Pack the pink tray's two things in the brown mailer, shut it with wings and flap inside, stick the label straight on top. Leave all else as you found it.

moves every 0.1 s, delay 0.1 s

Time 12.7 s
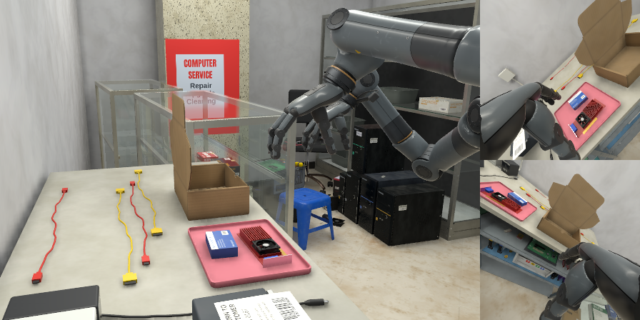C515 R563570559499600500401499489096t517487622i529606624m506607625r482607621e647585571 L531549459501600500599499510096t517513622i529394623m506393625r482393621e600509384

hold
R500498500 L500498500
R500494500e500494500 L500494500e500494500
R500488500e501488500 L500488500e500488500
R500483500e501483499 L501483500e500483500
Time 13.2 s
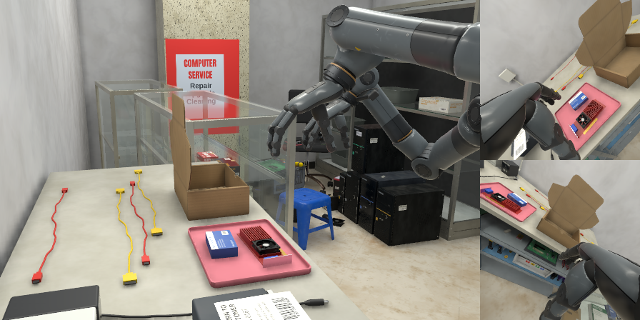C515 R563569559499600500401499489096t517487622i529606624m506607625r482607621e647584571 L531548459501600500599499510096t517513622i529394623m506393625r482393621e600508384

R501479499e500480500 L501479500e500480500
R500474499e498477501 L500475500e501477501
R500474500e497476502 L500474500e501477501
R500477500e499478501 L500477500e500479500
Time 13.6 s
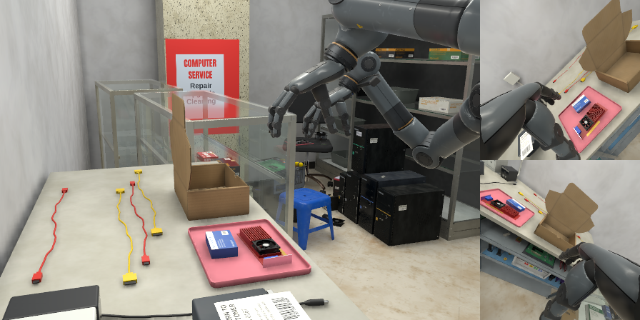C515 R563559559499600500401499489096t517487622i529606624m506607625r482607621e647575571 L531539459500600500599500510096t517513622i529394623m506393625r482393621e600499384

R501480500e500480500 L500480500e500480500
R500481500e501481499 L500482499e500481499
R500479500e500479500 L500479499e500479499
R500480500e501479500 L501479500e500479500
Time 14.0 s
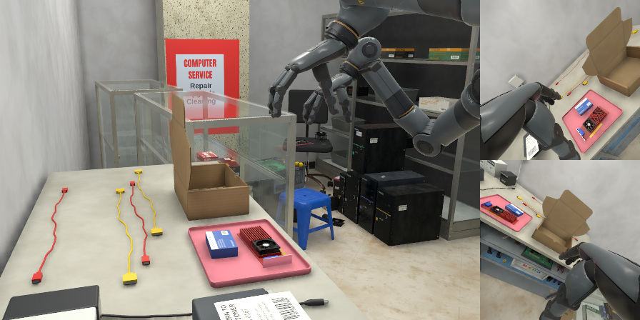C515 R563548559499600500401499489096t517487622i529606624m506607625r482607621e646565571 L531528459501600500599499510096t517513622i529394623m506393625r482393621e600490384

R501480500e501480500 L501479500e500479500
R501479500e500480500 L500480500e500479500
R500479500e499480500 L500480500e500480500
R500480499e500480500 L500480500e500480500
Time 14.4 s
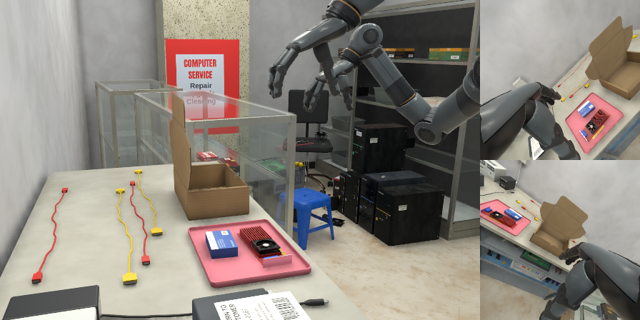C515 R564539559499600500401499489096t517487622i529606624m506607625r482607621e646556571 L531519459500600500599500510096t517513622i529394623m506393625r482393621e600481384

R500480499e500480500 L500479500e500480500
R500481500e501481500 L500481500e500481500
R500480500e500480500 L501481500e500480500
R500480500e500480500 L501480500e500480500
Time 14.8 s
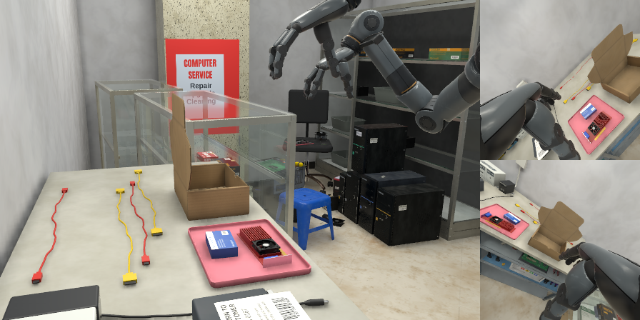C515 R563531559499600500401499489096t517487622i529606624m506607625r482607621e646548571 L531510459501600500599499510096t517513622i529394623m506393625r482393621e600472384

R500481500e501481499 L500481499e500481500
R500485500e503482498 L500485499e499482499
R500490500e504487498 L500490500e499486499
R500495500 L500495500
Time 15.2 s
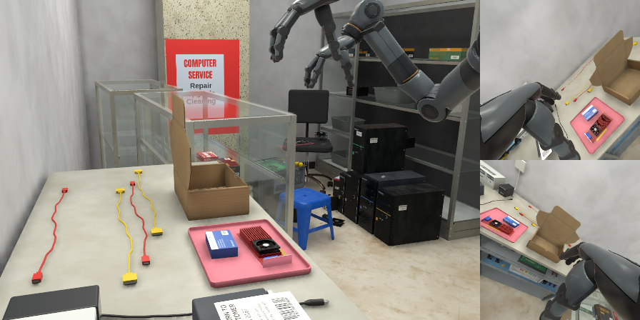C515 R563523559499600500401499488096t517487622i529606624m506607625r482607621e647539571 L532503459501600500599499510096t517513622i529394623m506393625r482393621e600463384

hold
hold
R500499500
hold
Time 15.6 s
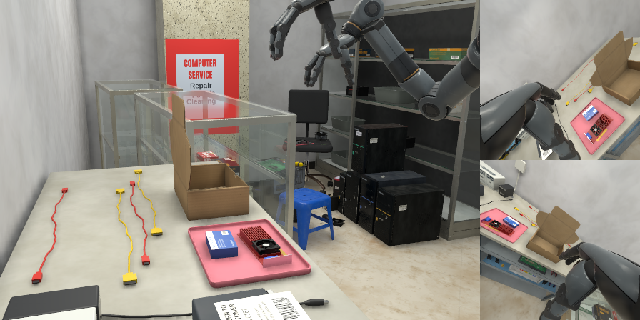C515 R563523559499600500401499489096t517487622i529606624m506607625r482607621e647538571 L531502459501600500599499510096t517513622i529394623m506393625r482393621e600462384

hold
Lr500501500
Lr502518501
Lr504547491
Lr505562462
Lr503546447
